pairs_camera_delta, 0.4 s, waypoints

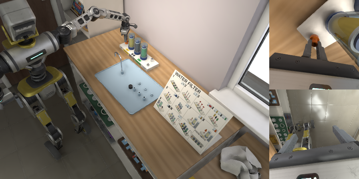R -610 112 993, 0 67 74, -67 55 -50, 110. L -76 -436 1792, -1 67 74, -25 72 -65, 16. Base. Camera 1111, 0 -67 -74

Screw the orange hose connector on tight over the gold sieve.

R: position x=+0 y=+0 z=+0 | L: position x=+2 y=-2 z=+2 rotation rx=-0.2 ry=+30.8 rz=+33.8 grip=-8 | base forward=+0 left=+0 turn_left=+0.0
